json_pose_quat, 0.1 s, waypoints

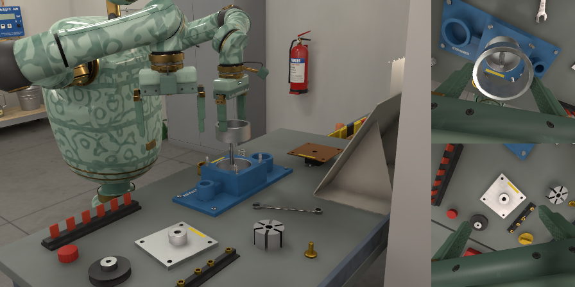R 422 -361 254, 0 0 -100, 88 47 0, 110. L 453 -73 191, 0 1 -100, -17 -99 -1, 93. Base. Camera 822 -1115 491, -36 88 -31, 93 36 -4
{"right": {"position": [0.422, -0.361, 0.254], "rotation": [0.001, 0.517, 0.856, -0.001], "gripper": 0.110}, "left": {"position": [0.453, -0.073, 0.191], "rotation": [0.003, -0.996, 0.084, -0.001], "gripper": 0.093}, "base": [0.000, 0.000, 0.000]}

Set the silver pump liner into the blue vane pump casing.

{"right": {"position": [0.421, -0.361, 0.254]}, "left": {"position": [0.452, -0.072, 0.176], "rotation": [0.002, -0.997, 0.080, 0.002], "gripper": 0.082}}
